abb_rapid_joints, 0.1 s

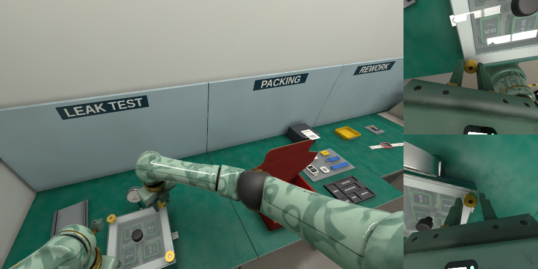R joints 56 1 -70 65 83 -108 -115, 469 8 96, 1 -1 -100, 46 -89 1, 36. L joints 36 44 -68 123 84 -113 -97, 302 180 95, -1 0 -100, -40 -92 0, 26. Torso joints 431. Base. Camera 119 -26 679, 74 -25 -63, -32 -95 0
T_ROB_R: MoveAbsJ [55.7,1.3,-69.8,65.3,82.5,-108.4,-115.3], vmax, fine, tool0;
T_ROB_R: g_MoveTo 36.0;
T_ROB_L: MoveAbsJ [36.2,44.4,-68.1,122.5,83.5,-112.8,-97.3], vmax, fine, tool0;
T_ROB_L: g_MoveTo 26.3;
Set_torso [430.7];
Set_base [0.0,0.0,0.0];

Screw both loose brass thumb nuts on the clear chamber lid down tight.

T_ROB_R: MoveAbsJ [56.4,1.5,-70.9,65.0,83.5,-107.3,-143.6], vmax, fine, tool0;
T_ROB_L: MoveAbsJ [37.5,45.1,-69.8,122.7,82.7,-110.5,-126.7], vmax, fine, tool0;
T_ROB_L: g_MoveTo 15.0;
Set_base [-0.1,-0.1,0.0];
